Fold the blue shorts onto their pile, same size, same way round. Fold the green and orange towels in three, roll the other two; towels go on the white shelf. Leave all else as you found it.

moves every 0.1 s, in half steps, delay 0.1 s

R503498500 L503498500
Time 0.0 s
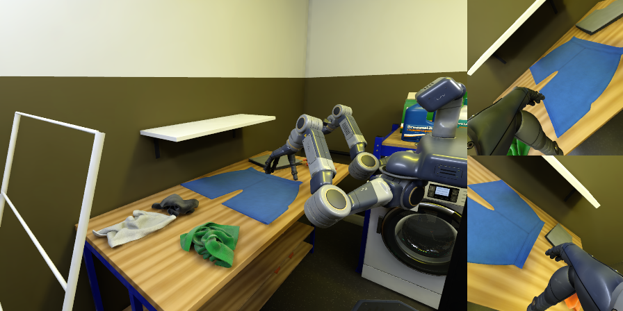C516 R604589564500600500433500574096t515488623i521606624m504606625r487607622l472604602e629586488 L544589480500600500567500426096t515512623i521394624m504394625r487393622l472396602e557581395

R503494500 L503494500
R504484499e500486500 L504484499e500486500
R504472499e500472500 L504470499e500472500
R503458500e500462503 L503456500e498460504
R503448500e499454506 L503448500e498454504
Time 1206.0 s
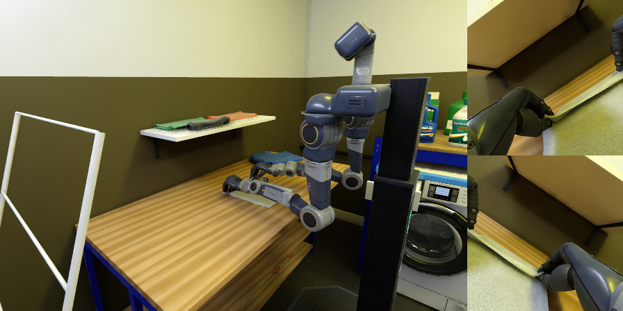C516 R522634586442576530438435544000t514542624i520551626m504551626r487547622l473550609e639616528 L489633547460575552554565447000t514460625i525448626m504449627r487452622l472451609e569616442

R512494493498500494500t501488500i501514501m500513500r499523502l499520501 L509494488495500496500t501510499i496487500m500489498r499481501l499480501
R514492492497500492500t501482501i502518501m500517500r499523501l500519500 L510494487492500493500t501518500i498483500m500484499r499479501l500480500
R516488488493498490500t501480501i501518499m500515500r501513499l501512499 L515490486490502490500t500520501i499485499m500484500r501487499l501488499
R515488484492498486500t500490500i500509499m500508500r501503498l501506499 L519488489487502490500t500511500i500492499m500491500r501494499l501494499
R513488488491498484500t500497500i500503499m500502500 L516486491486502488500t500503500i500499499m500497500
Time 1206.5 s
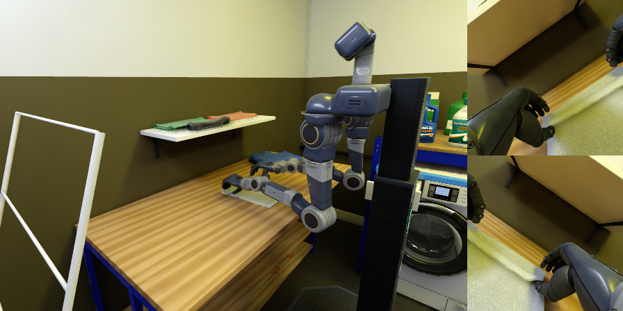C516 R526632584448582525433443547033t515523624i521571625m504571625r487571622l472571609e640616526 L493632544466582546558557442034t515478624i521429625m504430625r487430621l472429609e569616441

R508486491490498483500i500499500 L509486496485502486500t500499500i500501500
R502486499489498481500t500501500e495494564 L502484499485502486500
R498484501487498480500e491490579 L498484501484502485500
R497484502487498480500e484484579 L498482504483502483500
R496482501487498480500 L498482504483502483500
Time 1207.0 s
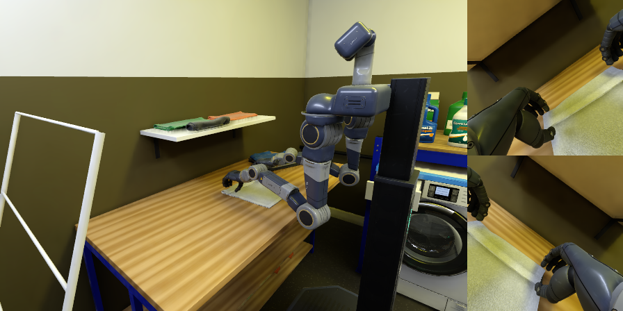C516 R527628583464592515423462551032t515523624i521570625m504570625r487570622l472573609e638613542 L494628543479592533564538433032t515477624i521430625m504429625r487429622l472427609e565616448

R495482504487498480500 L495484504483502483500
R495484504487498480500 L495486504483502483500
R494488502487498480500 L495488504483500483500
R494492502489498481500 L495492504484500485500
R494494505489500488500 L496496505490502487500
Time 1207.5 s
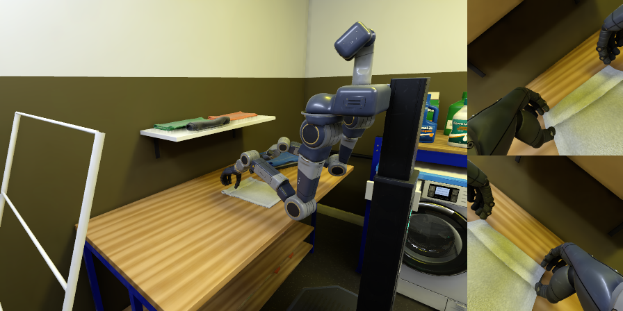C516 R526625584482598503417484553032t515523624i521570625m504570625r487570622l472573609e630606559 L493625544494598517568516428032t515477624i521430625m504429625r487429622l472427609e556613460

R494496502492500496500 L498496507497500492500
R493498500493500498500 L498498507500500493500
R488498501492500499500 L498498511501500492500
R485498504493502500500 L496500515500498493500
R485500504493502500500 L496500518500498493500
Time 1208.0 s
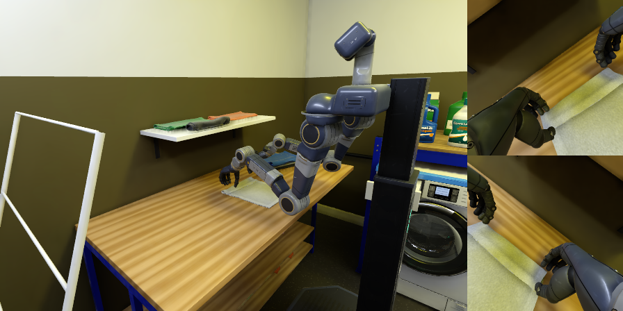C516 R523625584485599495417490554032t515523624i521570625m504570625r487570622l472573609e626603563 L492625547502599515569510428032t515477624i521430625m504429625r487429622l472427609e552611465

R481500501493500500500 L497500520501500492500
R480500500493500498500 L495498521502500493500
R478500501493500498500 L497500522501500494500
R477502502493500500500 L496500525500500493500
R478502501493502500500 L496502525500498493500
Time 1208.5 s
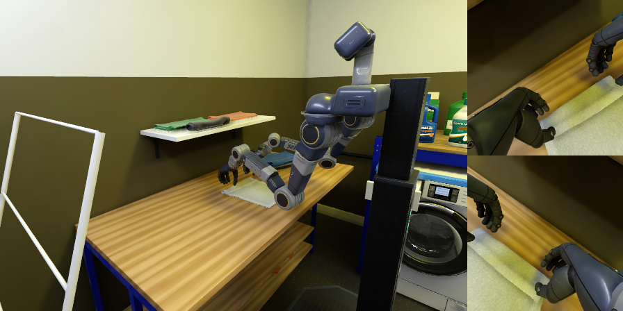C516 R517626585486598488417495555032t515523624i521570625m504570625r487570622l472573609e620600566 L491626554509598515569505428032t515477624i521430625m504429625r487429622l472427609e549608471

R480500500494502499500 L498502524501498494500
R483500500494500499500 L499500518501500494500
R487500500 L500500513502500496500
L499500506
hold
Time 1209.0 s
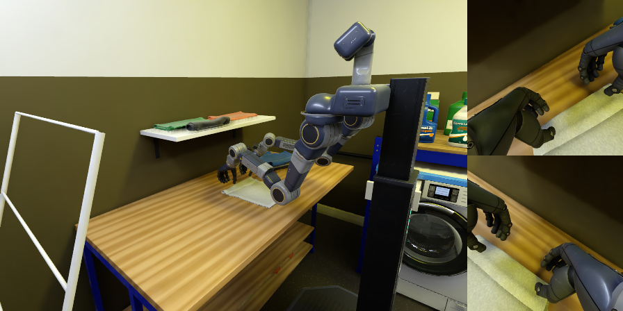C516 R512626585487598484417498555032t515523624i521570625m504570625r487570622l472573609e616597568 L490626559513598516570502429032t515477624i521430625m504429625r487429622l472427609e547606474

hold
hold
hold
R499502496 L499502496499500498500
R500506493499502498500 L498506494499502498500
R500510490 L498510494499504498500
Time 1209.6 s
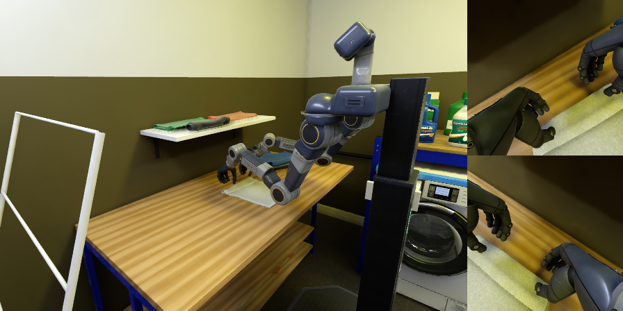C516 R512627585487598483417499556032t515523624i521570625m504570625r487570622l472573609e616598568 L490627558514598516570501428032t515477624i521430625m504429625r487429622l472427609e546606474

R500514490498502497500 L497514492
R500516490498502497500 L498514494496502498500
R500516493498502497500 L499516496496504498500
R500518497 L499518498498504497500
R500516500499500498500 L499520498498502497500
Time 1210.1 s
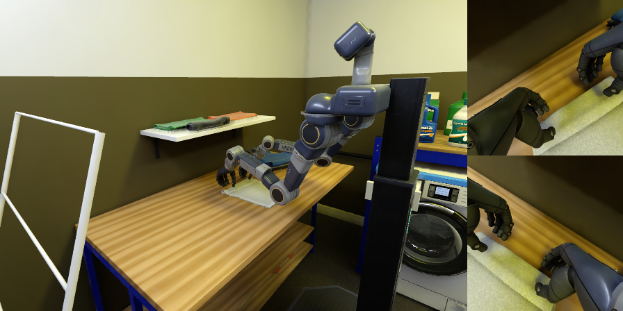C516 R512632583489598482418502557032t515523624i521570625m504570625r487570622l472573609e615598566 L489632557517598512567498426032t515477624i521430625m504429625r487429622l472427609e546606474

R502516499498498497500e498494507 L499516498498500497500
R502516499 L502514499498500497500
R500512500 L502512499
R502508499499500498500 L502510499497500500500
R502504499
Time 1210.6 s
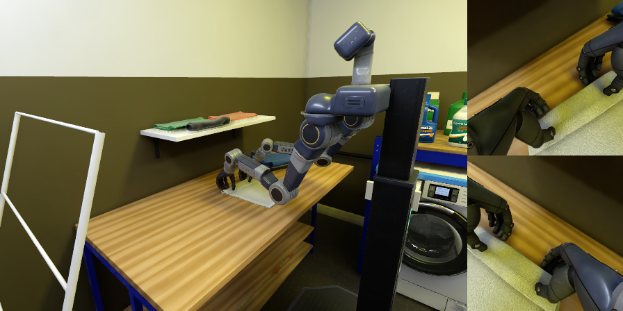C516 R512636583492598480418505557032t515523624i521570625m504570625r487570622l472573609e615598567 L489636557519598510567495426032t515477624i521430625m504429625r487429622l472427609e545606475

L502502499500500500500
hold
hold
Rt500504500i500495500m500495500r500495500l500495500 Lt500496500i500504500m500505500r500505500l500505500
hold
Rt500505500i500495500m500495500r500495500l500495500 Lt500495500i500504500m500505500r500505500l500505500
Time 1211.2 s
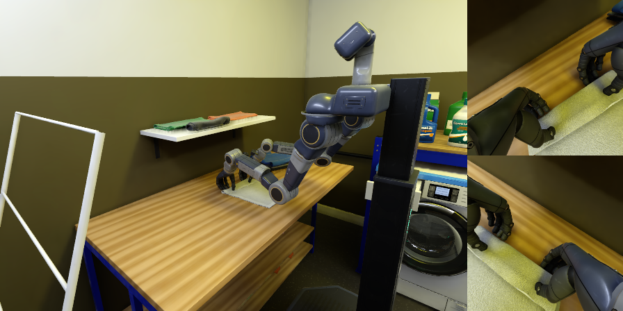C516 R512636583492598480418505557026t515525624i521566625m504567625r487567622l472569609e615598567 L489636557519598510567494426027t515475624i521433625m504433625r487433622l472431609e545605475

Rt500505500i500495500m500495500r500495500l500495500 Lt500496500i500504500m500505500r500505500l500505500
Rt500505500i500495500m500495500r500495500l500495500 L502502499t500495500i500504500m500505500r500505500l500505500
Rt499505500i500495500m500495500r500495500l500495500 Lt499495500i500504500m500505500r500505500l501506500
Rt499506500i500494500m500495500r500495500l500495500 Lt499494500i500505500m500505500r500505500l501506500
Rt499506500i500494500m500494500r500495500l500494500 Lt499494500i500505500m500505500r500505500l500505500
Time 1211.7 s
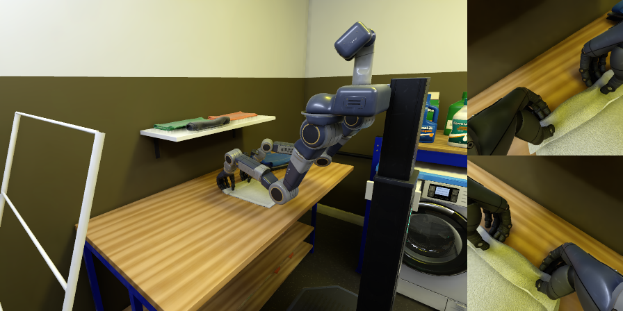C516 R512636583492598480418505557015t515530625i521559626m504560626r487559622l472561609e615598567 L489636557519598510567494426018t515472625i521439625m504440626r487440622l473440609e545605475

Rt500508499i500494499m500494499r500494500l500494500 Lt500493499i500505500m500505500r500505500l500505500
Rt500504499i500493499m500493499r500494500l501494500 Lt500491499i500505500m500506500r500505500l500505500
Ri499493499m500493499r500494500l501494500 Li500505500m500506499r500505500l500506500
Ri499493499m500494499r500494500l500494500 Lt500492499i500506500m500507499r500506500l500506500
Ri500493498m500493499r500495500l500495500 Lt500498499i500506499m500507499r500506500l500505500
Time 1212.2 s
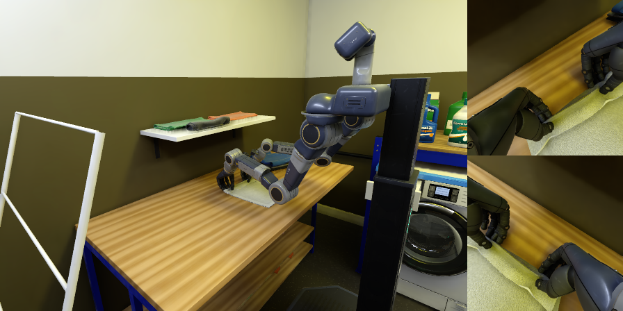C516 R512636583492598480418505557009t516530625i521554626m504553626r487550622l472552610e615598567 L489636557519598510567494426006t515467625i521446626m504447626r487449622l472448610e545605475

Rt499506499i500496499m500498499 Li500507499m500507499
Rt500518495i499492497m501496497 Lt500490497i499504498m500503498
Rt501528491i498487495m501493496 Lt501479494i499508497m501504497
Rt502534486i498483492m501490495 Lt503469488i498513494m501507495
Lt503467486i498515493m501509495
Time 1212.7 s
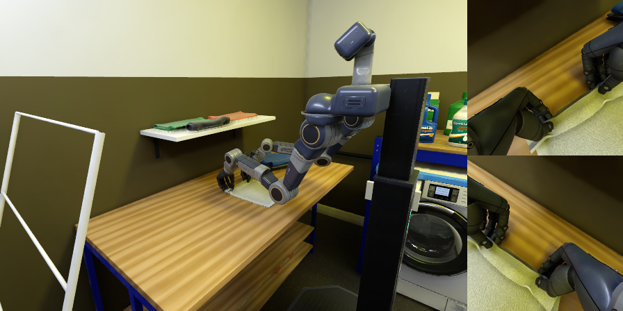C516 R512636583492598480418505557004t517533625i521552626m504552626r487547622l472549610e615598567 L489636557519598510567495426002t515465625i520448626m504449626r487452622l472451609e545605475

Ri498483492 Li499516493
hold
hold
Ri494483493m500489495
hold
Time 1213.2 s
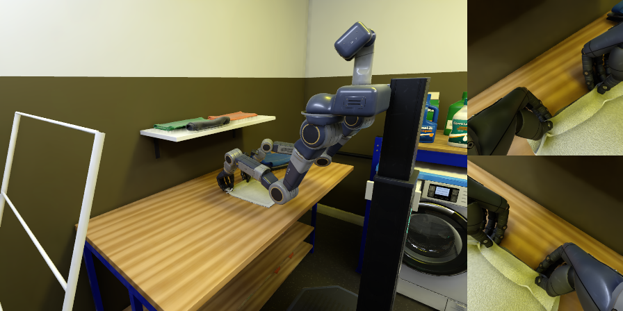C516 R512636583492598480418505557003t519534625i525551626m504552626r487547622l472549610e615598567 L489636557519598510567495426001t515464625i519448626m504449626r487453622l472451609e545605475

Rt500532486
Rt501533486i496482492m502489495
Ri496482492
hold
Rt501534486
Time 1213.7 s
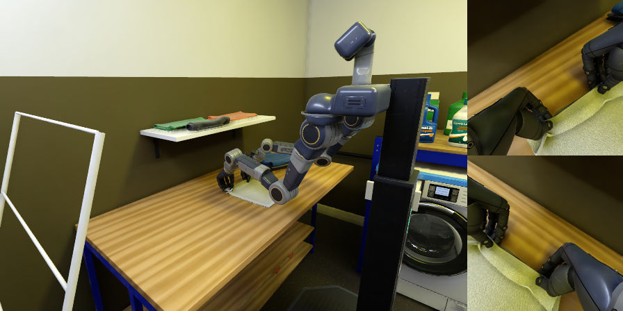C516 R512636583492598480418505557003t518533625i521551626m506551626r487547622l472549610e615598567 L489636557519598510567495426001t515464625i519448626m504449626r487453622l472451609e545605475

hold
R504498499501500502500 L503502498501500502500
R506494498505502506500 L505496496504498505500
R507490500507502510500 L506490495509498508500
R512484499510504513500 L510486493514496512500
R512480496511504514500 L510482490515496514500
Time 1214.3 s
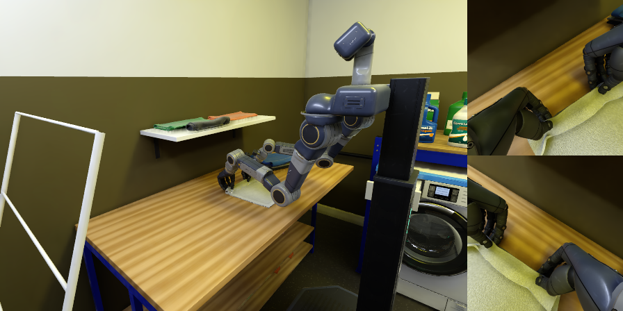C516 R513634583485598485419497558003t518534625i521552626m506552627r487547622l472549610e619601565 L490634557513598517569503427000t515464625i519448626m504449626r487453622l472451609e548608471

R512478493511504514500 L510480490512496513500
R511478492510504513500 L510480490510496510500
R513480490508502511500 L512480489510498510500
R514482489508502511500 L510480487510498510500
R516484488508504511500 L512482486510496510500
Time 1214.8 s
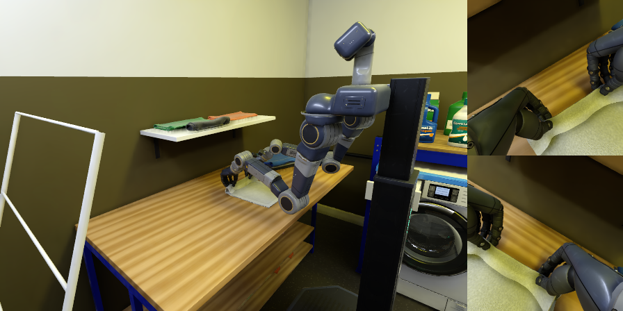C516 R516628581473596494422482560003t518534625i521552626m506552627r487547622l472549610e625606558 L493628555502596527569518430000t515463625i519447626m504449626r487453622l472451609e554612464

R515486486508504511500 L514486485510496510500
R515488486510504513500 L516490485512496509500
R515490486508502511500 L515492486512498509500
R513492490506502508500 L510492487508498507500
R508496494504502505500 L507496492504498505500
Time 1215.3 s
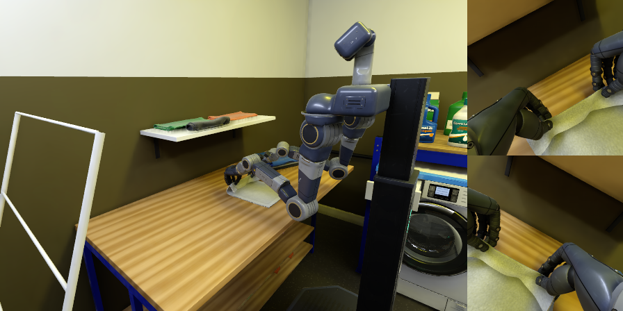C516 R519625578463593502426469560003t518534625i521552626m506552627r487547622l472549610e631611549 L496625552493593537570531435000t515463625i519447626m504449626r487453622l472451609e560614456

hold
hold
L500498497
hold
R503498498501500502500 L502498496501500502500
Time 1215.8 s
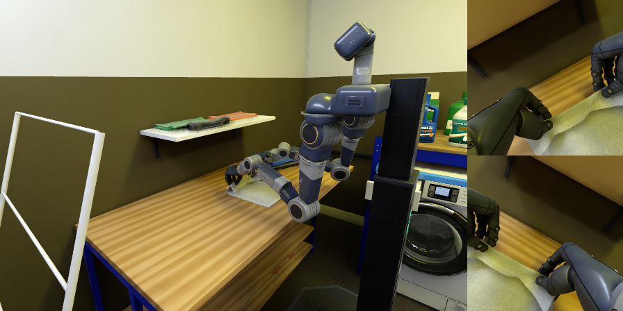C516 R519626578463593502427469560003t518534625i521552626m506553627r487547622l472549610e632611548 L496625552492593537569532435000t515463625i519447626m504449626r487453622l472451609e560615456

R503498498504500505500 L502500496505500504500
R505500496506502508500 L502500496508498507500
R505500496508502511500 L504500495509496508500
R506500495508504514500i498480491 L505502494510496510500
R508502494508504514500 L505502494511496512500
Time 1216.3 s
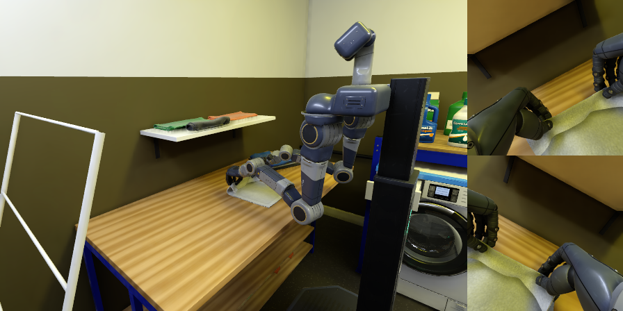C516 R520626578455589508431460560003t518535625i521553626m506553627r487547622l472549610e635614541 L496626551486589543568540439000t515463624i519447626m504449626r487453622l472451609e563615451

R509504496511504514500 L505504494512496513500i500518492m501510495
R508504497511504514500 L507506492514496512500
R508506494511504514500 L507508492514496512500
R508510494511504514500m499487493 L507510492512496513500
R511512494511506514500 L507512490512496513500
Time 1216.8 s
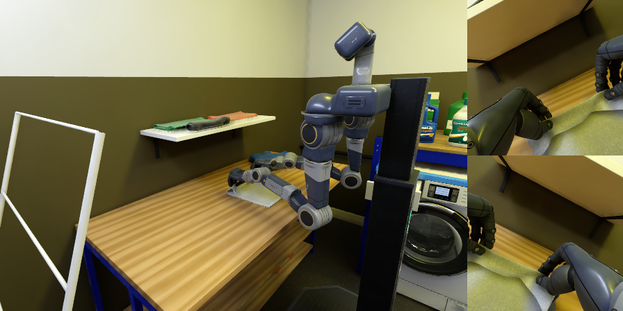C516 R521627576444581518439445557003t518536625i521554627m505553628r487547622l472549610e639616528 L498627550474581553565555448000t515463624i520447626m503448626r487453622l472451609e568616443

R511512494511504514500 L507514490514496512500
R510514490508502511500 L510514490510498510500
R513512490503502508500 L513512490
R513508490 L513510490501498502500
R513506490501500502500 L510506490
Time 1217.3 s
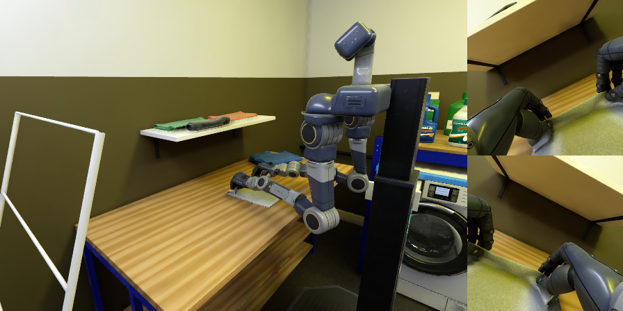C516 R523630574438575524446437555003t517536625i521554627m504553628r487547622l472549610e641615518 L500630548467575558561563453000t515463624i520447626m503448626r487453622l472451609e571615437

R511504492 L510506490501500502500
R510504493 L508504491
R506502495 L505502494
hold
hold
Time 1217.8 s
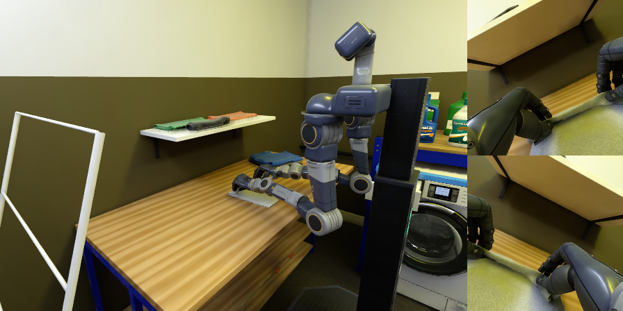C516 R525631573437574524446436555003t517536625i521554627m504553628r487547622l472549610e642615514 L502631546467574559561564454000t515463624i520447626m503448626r487452622l472451609e572615435

R501496502 L500496500
R500492503 L498494501
R498488504 L497490502
R497486502 L495486504
R496486505 L494486505
R493488508 L494490505
